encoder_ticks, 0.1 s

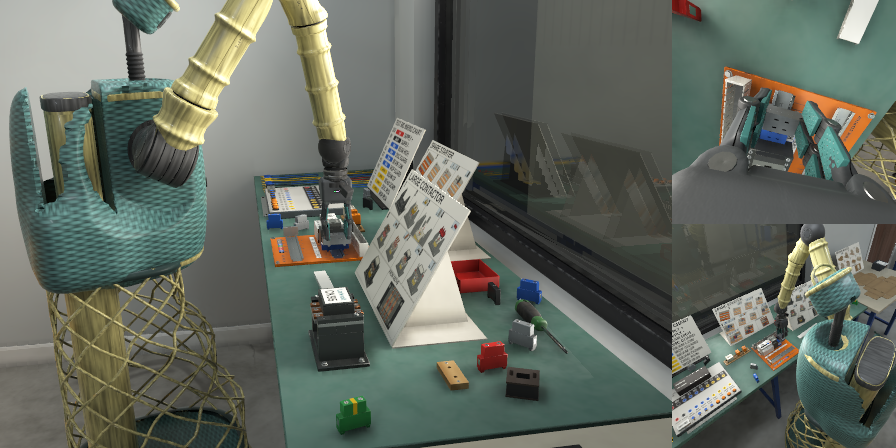R joints 152 11 2 138 143 18 138, 496 -245 81, -1 0 -100, -96 28 1, 43. Torso joints 620. Base. Camera -171 -1756 565, 39 88 -27, 91 -41 -3
3778,2174,2069,3618,3674,2248,3621,43,620,0,0,2048

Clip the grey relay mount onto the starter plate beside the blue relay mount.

3775,2171,2068,3619,3675,2243,3625,32,620,0,0,2048
